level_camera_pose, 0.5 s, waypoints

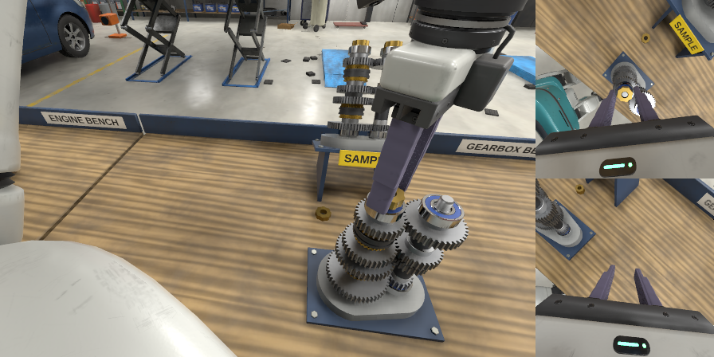R 470 311 203, -20 89 41, 90 0 43, 46. L 149 215 233, 0 100 0, 71 0 70, 43. Base. Head 40 40. Camera 456, 0 65 76, 100 0 0
R617578301480589541590500543046 L537554308500600500571500570043 B500500500 E500500

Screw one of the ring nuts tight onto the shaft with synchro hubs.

L537554308500600500536500593003
